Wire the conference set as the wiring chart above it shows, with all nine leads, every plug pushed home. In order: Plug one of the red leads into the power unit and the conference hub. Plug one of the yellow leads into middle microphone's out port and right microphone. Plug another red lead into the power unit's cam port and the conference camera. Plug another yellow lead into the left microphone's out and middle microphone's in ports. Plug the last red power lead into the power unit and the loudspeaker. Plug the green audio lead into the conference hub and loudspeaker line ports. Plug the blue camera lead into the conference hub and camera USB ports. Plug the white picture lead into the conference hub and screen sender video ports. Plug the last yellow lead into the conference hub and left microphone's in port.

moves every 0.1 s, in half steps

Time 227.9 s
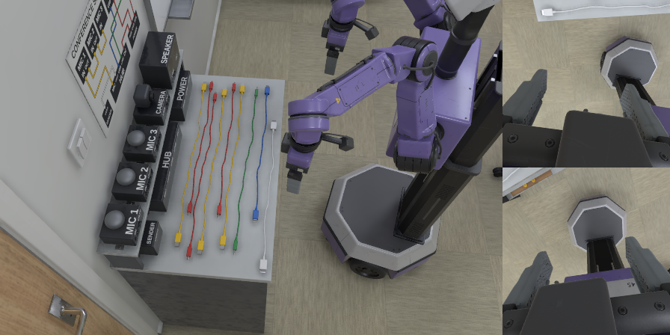C560 R555747483500600500533500594094e599712552 L523734382500600500533500594094e588695434

hold
R500496500 L500496500
R500484500e500484500 L500484500e500484500
R500466500e500466500 L500466500e500466500
R500446500e500448500 L500446500e500450498
R500432500e504440496 L502432500e502442496
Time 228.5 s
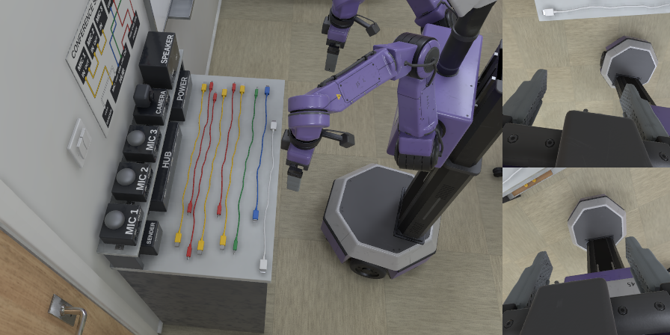C560 R555743483500600500533500594094e599708552 L523730382500600500533500594094e588691434

R500434500e502440496 L502434500e502442496
R500440500e502442498 L500440500e500444498
R502444500e500444500 L500444500e500444500
R500444500e500444500 L500444500e500444500
R500444500e500444500 L500444500e500444500
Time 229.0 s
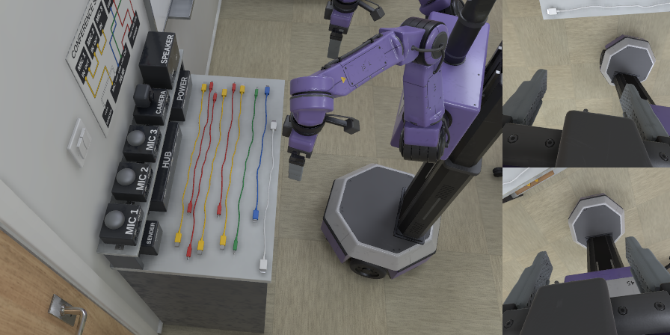C560 R555732483500600500533500594094e599696552 L523718382500600500533500594094e588679433

R500446500e500444500 L500446500e500444500
R502452500e498448504 L500452500e500446504
R502464500e496456506 L500464500e498452506
hold
hold
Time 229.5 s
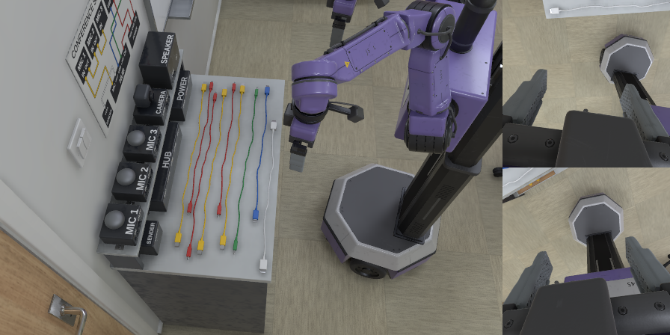C560 R555722483500600500533500594094e599686552 L523708382500600500533500594094e588669434

hold
hold
hold
L496504502
L490512506502502502500
L478526510504504502500e494500492
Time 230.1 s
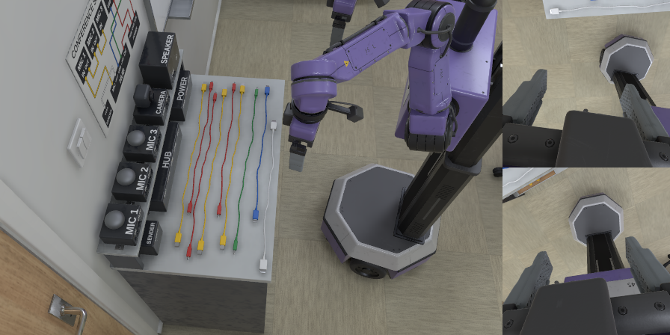C560 R555721483500600500533500594094e599686552 L523709383500600500533500594094e587669434

L466542516506506504500e492498488
L454558520508508504500e488498482
L446572527510510506500e486498482
L438586537512512508500e482500478
L434600547514514510500e480500476
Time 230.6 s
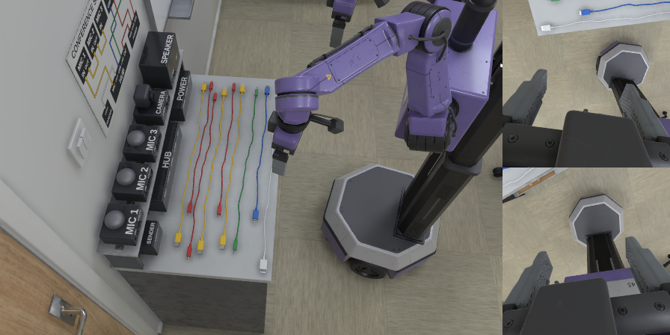C560 R555721483500600500533500594094e599686552 L514721387497600506538496592094e585669431

L429612557514516512500e478500472
L429620569516516514500e476500470
L429628583516518518500e474502468
L431632597516518520500e472504468
L435634613516518522500e470506468
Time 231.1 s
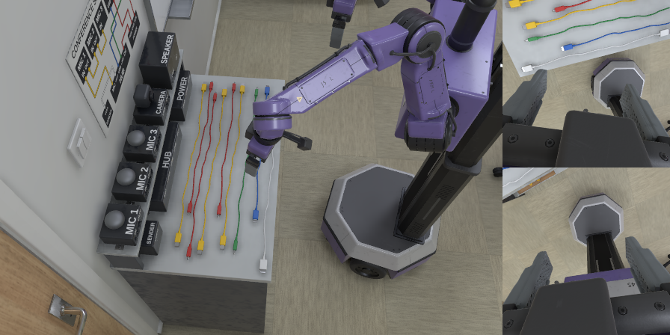C560 R555721483500600500533500594094e599686552 L501742399490598516548491587094e579669425

L441632625514516526500e466508468
L449628638516514528500e464512470
L457620646516508530500e462514472
L465610648518500530500e458518472
L471598646520486528500e456520468
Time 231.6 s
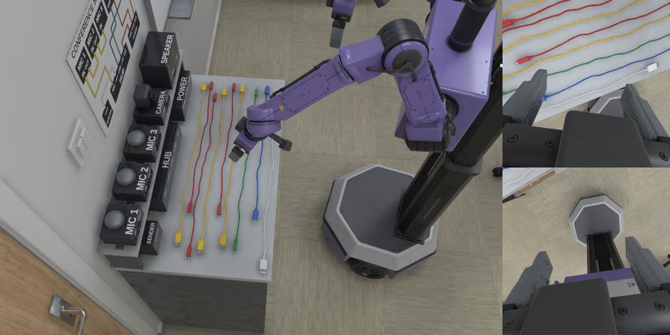C560 R555721483500600500533500594094e599686552 L489768425476593527558491581094e572672419

L475584638524474526500
L481568626526460522500
L491556608528448516500
L501546590526440510500
L513538572522436506500
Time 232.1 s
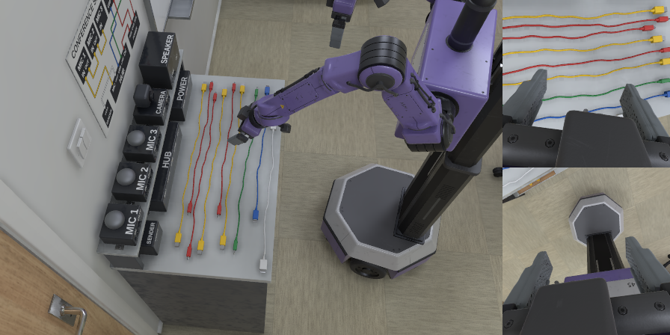C560 R555721483500600500533500594094e599686552 L485785452453582533536484592094e562677413

R500500500 L527530554516436500500e459538446
L538524538512436496500e461538448
L550516524508436492500e465540448
L560512511504438488500e466538454
L568506501500440484500e470538456
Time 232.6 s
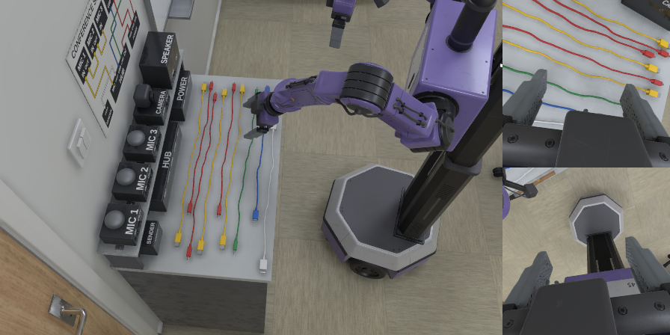C560 R555721483500600500533500594094e599686552 L492790460444581516493476597094e554685403

L576502491498444480500e474536460
L580496485496446478500e478536462
L582494479492450478500e482534464
L582488475490454478500e484532466
L580486473490460478500e486530470
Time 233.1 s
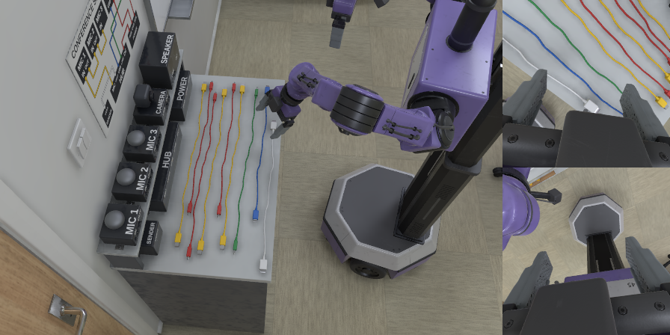C560 R555721483500600500533500594094e599686552 L508789458454588494455482588094e550692395

L576482473490464478500e488526472
L568482475490470480500e490524476
L562482477490474482500e494520480
L552484479492478484500e496518482
L544486482494482486500e496514486
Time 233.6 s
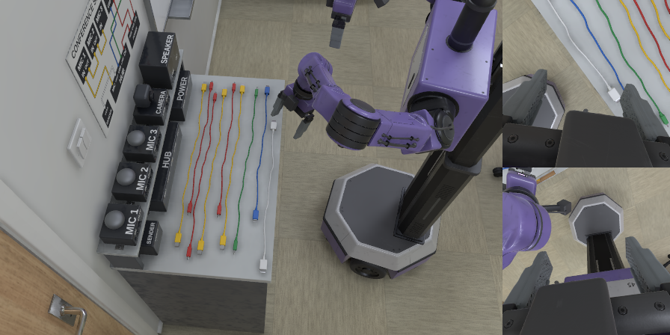C560 R555721483500600500533500594094e599686552 L522786453469593481436494577094e549696389

L534488486494486488500e496510490
L524492490e498506494
Le498504498
L506498498498498498500
hold
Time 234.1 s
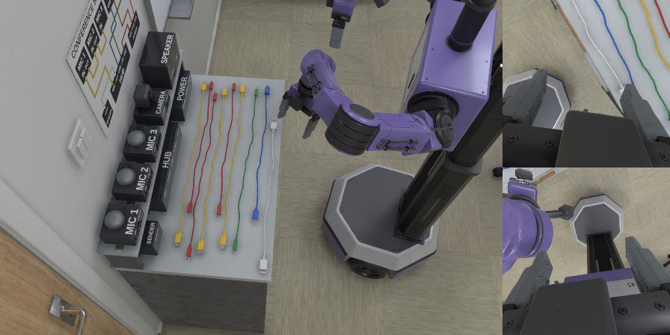C560 R555721483500600500533500594094e599686552 L527784451475594477431500573094e548698388

hold
hold
B500500503
B500500511
B500500523
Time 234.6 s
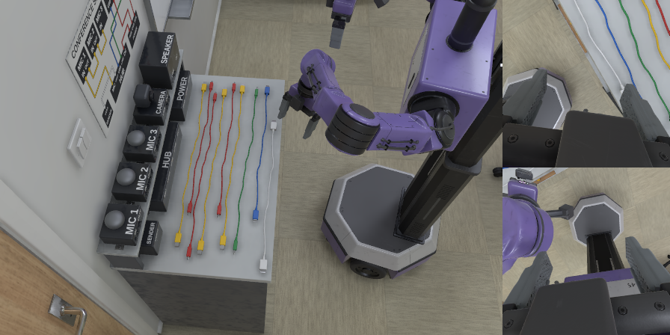C560 R555721483500600500532500595094e598686552 L527784450476594476430500572094e549698387

L500500498 B500500535
L500500496 B500500546
R500500496 B500500556
B500500566
B500500573
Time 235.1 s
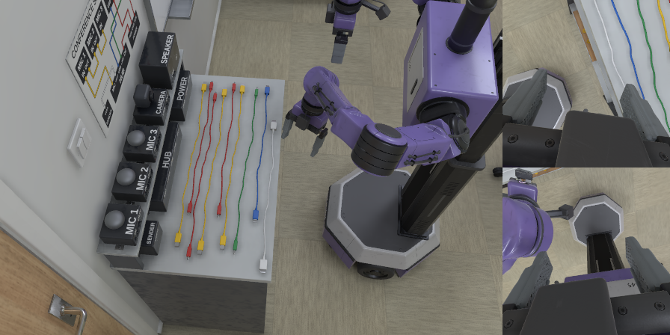C560 R553721468500600500516500599094e584686543 L531784431480594472419500559094e563698373

L500500498 B500500579
R500498498 B500500583
B500500586
B500500587
R502500500 L502498500 B500500586
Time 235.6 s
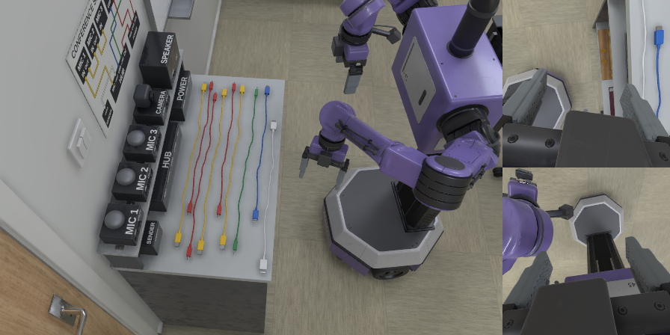C560 R555721442500600500488500599094e564686523 L544784400489594468406500534094e592698354

B500500583
B500500579
B500500573
B500500566
B500500557
